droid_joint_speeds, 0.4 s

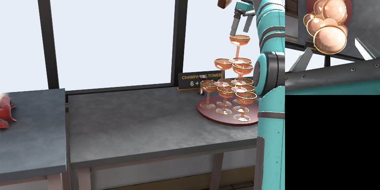R joints 46 20 48 9 105 -53, 620 -530 378, 17 3 -98, -17 98 0, 110. Camera -122 536 600, 74 -55 -39, -59 -80 1

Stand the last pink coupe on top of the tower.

[0.02, -0.34, 0.38, 0.00, -0.04, -0.03, 0.00]
